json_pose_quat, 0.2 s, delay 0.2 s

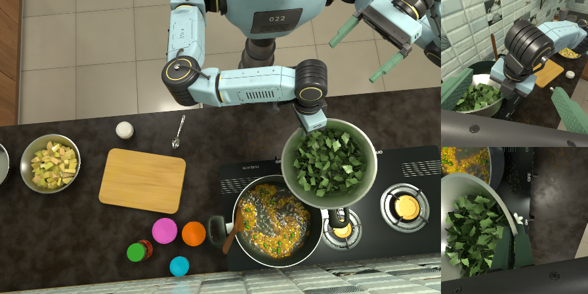R 453 28 393, 28 11 -95, -93 -22 -30, 4. L 355 104 598, 54 -73 -42, -84 -49 -23, 110. Camera 667 -205 1276, -21 1 -98, 9 100 -1
{"right": {"position": [0.453, 0.028, 0.393], "rotation": [0.131, -0.778, 0.610, -0.079], "gripper": 0.004}, "left": {"position": [0.355, 0.104, 0.598], "rotation": [0.180, 0.699, -0.470, 0.508], "gripper": 0.110}}

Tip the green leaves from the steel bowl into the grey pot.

{"right": {"position": [0.509, 0.072, 0.396], "rotation": [0.172, -0.708, 0.685, -0.011], "gripper": 0.000}}
